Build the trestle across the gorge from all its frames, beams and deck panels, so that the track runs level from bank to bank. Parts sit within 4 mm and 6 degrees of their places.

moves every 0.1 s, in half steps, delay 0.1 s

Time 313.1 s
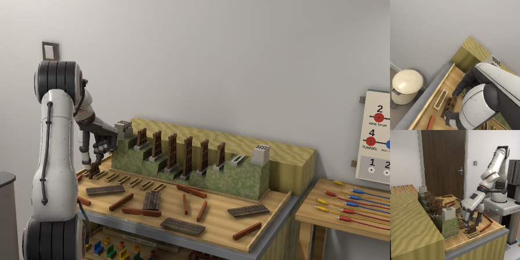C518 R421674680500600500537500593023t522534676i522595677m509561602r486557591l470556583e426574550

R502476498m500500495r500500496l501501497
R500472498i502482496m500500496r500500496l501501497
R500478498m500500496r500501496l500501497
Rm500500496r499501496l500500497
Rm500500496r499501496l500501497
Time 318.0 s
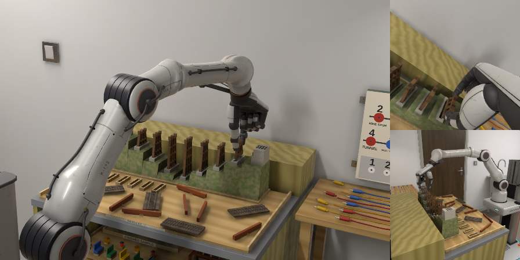C518 R542644658499600499543501590023t520535676i521596678m509564589r485561580l469559572e467580546

hold
R498502498502502498500
R496506498
R496506498502500500500
R500506498
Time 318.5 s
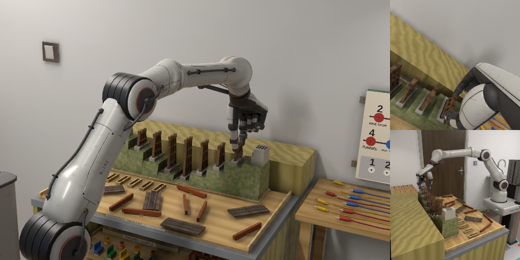C518 R542645658500600500544500590023t521535676i521596678m509564589r485561580l469559572e466579545

R500508498
R500510498
R498512498
R500514498
hold
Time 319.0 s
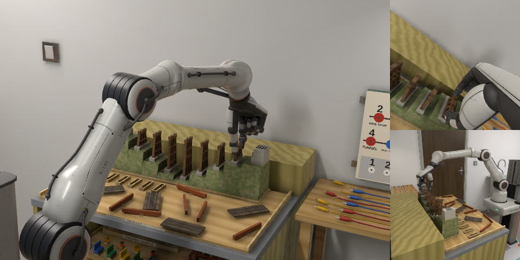C518 R542648658500600500544500590023t521535676i521596678m509564589r485561580l469559572e467579545

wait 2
Rt501514497i502486497
R498496498t500505499i500495499
Rt500499500i500501500
Rt500499500i500501500
R500498498t500498500i500502500
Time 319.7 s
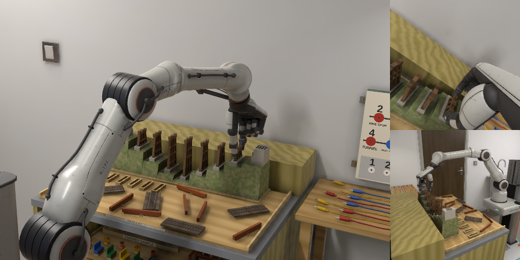C518 R542649658500600500544500590025t521534676i521597678m509564589r485561580l469559572e467579545

Rt500498500i500502500
Rt500495500i500506500m500499503r500499502l500499502
Rm500499508r500498506l501496504
Rm500497510r500498505l501498507
Rm500499510r500498509l501499505
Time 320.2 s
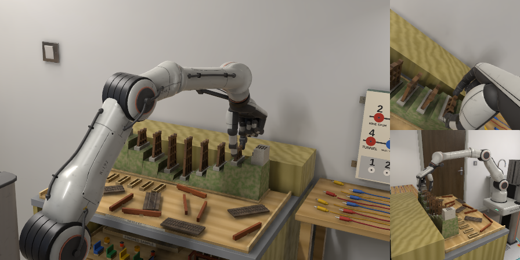C518 R542649658500600500544500590032t521529676i521603678m509563593r486559582l469557574e467579545

R500490498m500500508l501500503
R500478498t501500501m500500503r500499506l501500502
R492464497500494498500m500500503l500500502
R479454494500480498500r500500503l500500502
R469456492500470496500l500500502
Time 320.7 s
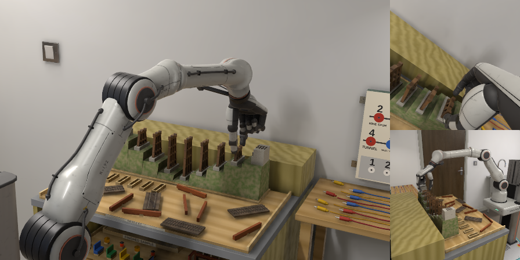C518 R541645658500600500542500591033t521528677i521604678m509561604r486557592l469556581e466579545

R465468490500464496500l501500503
R462482488500462496500t500495500i500505500
R462488488500462496500t500490500i500510500
R462490488500462496500t500485500i500515500
R462492488500462496500t500483500i500517500
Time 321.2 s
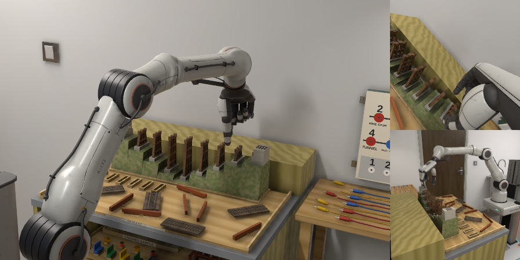C518 R532637656505600501511499599040t521524677i521609678m509561605r486557594l470556584e465577542

R462494488500460498500t500482500i500517500
R462496488500460498500t500482500i500517500
R462498488502462498500t500483499i500512500
R462498488502462498500i500510500
R462500488502462498500
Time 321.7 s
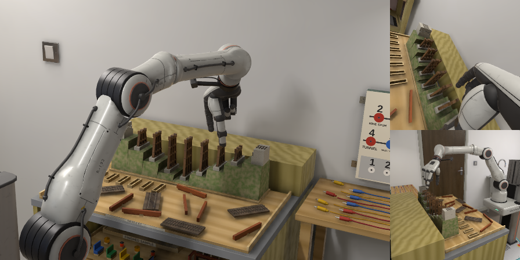C518 R522636654509600504474498597083t521495677i521637678m509561605r486557594l470556584e464576541

R462506488502462498500t500499500
R464516488502462498500
R464528488502462498500
R464544488502464498500
R464566488502464498500
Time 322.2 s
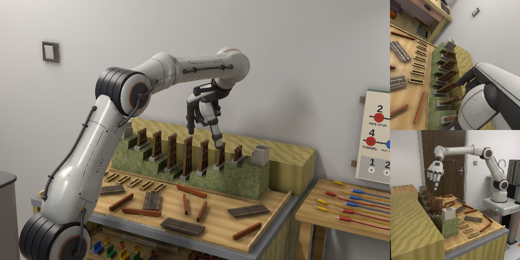C518 R513639652511599510441498581090t521491676i521642678m509561605r486557594l470556584e464576541

R471586489500468498500
R477602491500474500500
R485602494500484500500
R491596495502492500500
R494580497
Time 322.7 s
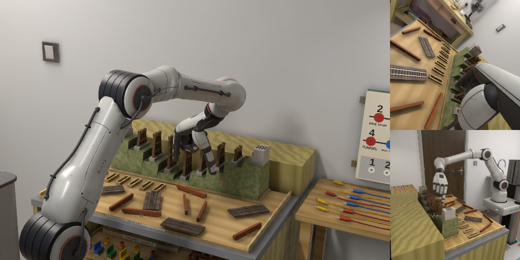C518 R505663650510599514422499563090t521491676i521642678m509561605r486557594l470556584e465578544

R498552496
R500524498500500500500
R500506498
hold
hold
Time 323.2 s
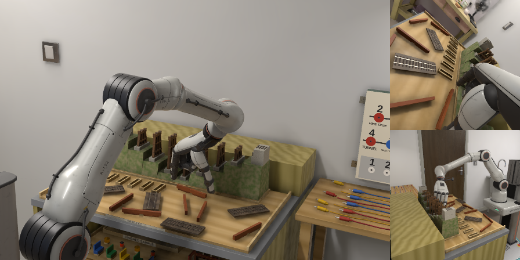C518 R505676650509599514421498562090t521491676i521642678m509561605r486557594l470556584e467580547

R500510498
R500522498500498502500
R500528496
R502524498500500500500
R500512498
hold
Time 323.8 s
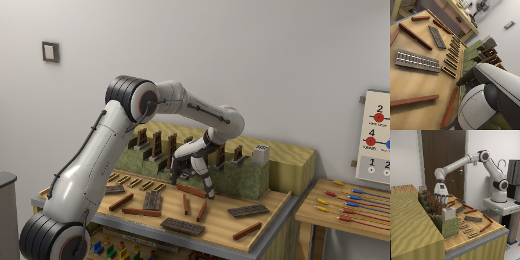C518 R505681649508599514421498561090t521491676i521642678m509561605r486557594l470556584e468582548

hold
Rt500503500i500497500
Rt500506500i500495500
hold
Rt500505500i500496500
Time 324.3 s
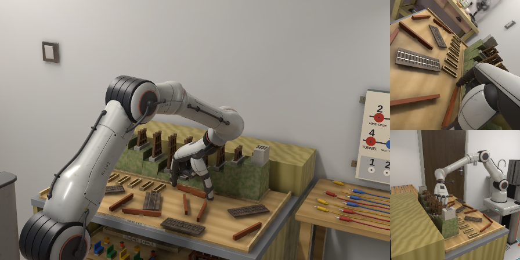C518 R505682649509599514421498561085t521494677i521639678m509561605r486557594l470556584e468582548

Rt500505500i500496500
Rt500505500i500496500
Rt500504501i500498501r500500499
Rt500507501i500494501m500500497r500501496l501500498
Rt500510502i500490502m500499495r500500496l501501496
Rt500510501r500500496
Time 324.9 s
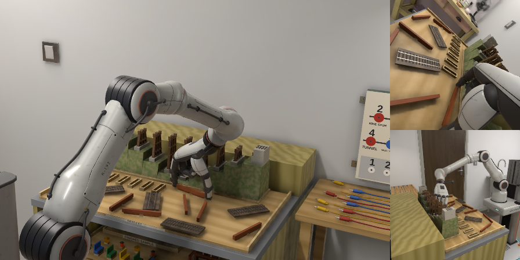C518 R505682649509599514421498561078t521499677i521635678m509561603r486557592l470556583e468582548

Rt500511501i501490501m500500495r500500496l501501496
R500500498m500500495r500500496l501501497
Rm500500496r500501496l500501497
Rm500500496r500501496l500500497
Rm500500496r500501496l500501497
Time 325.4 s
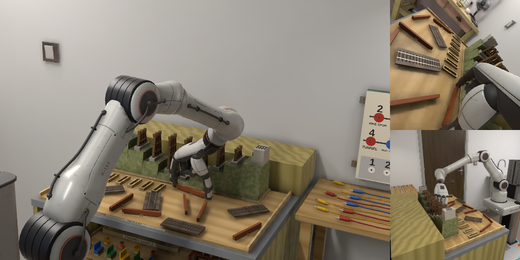C518 R505682649509599514421498561077t521499677i522635678m509561596r486558586l470558577e468582548

R500494498m500500496r500501496l500501497
R500488498t501510501m500501497r499501497l500501497
R500478498
R500472498m500502498r499502498
R500476498
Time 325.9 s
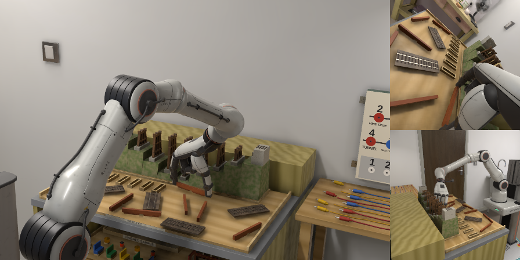C518 R505679649509599514421498561078t522499677i522635678m509562591r486559581l469559573e468581547

hold
hold
hold
R502500486
R507502473
R509508461
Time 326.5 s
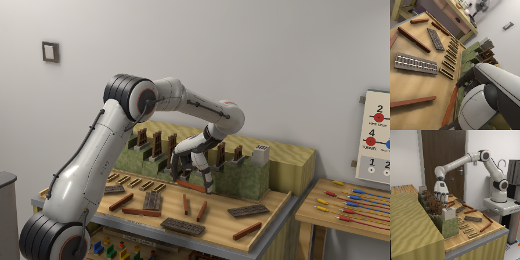C518 R505677648509599514421498561078t522499677i522635678m509563590r485560580l469559573e467580546

R511516456
R509522471498500500500
R503518490
R500510498
hold
